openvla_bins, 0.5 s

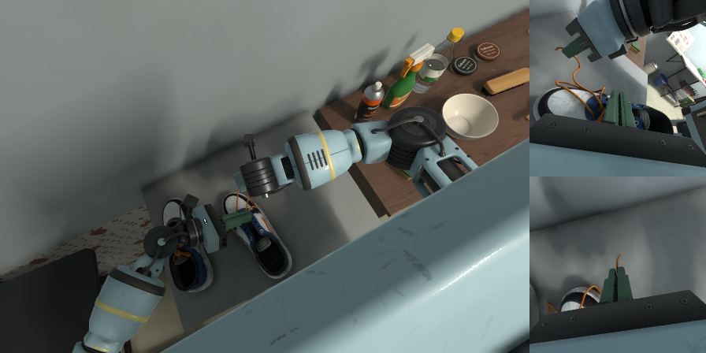R -29 -13 731, -8 -6 99, 89 -45 5, 3. L -49 103 649, 87 -20 46, 48 56 -67, 2. Base. Camera 744, -11 -33 -94

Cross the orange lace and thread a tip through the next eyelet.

142 61 92 184 122 164 14 128 128 128 128 128 128 0 128 128 128
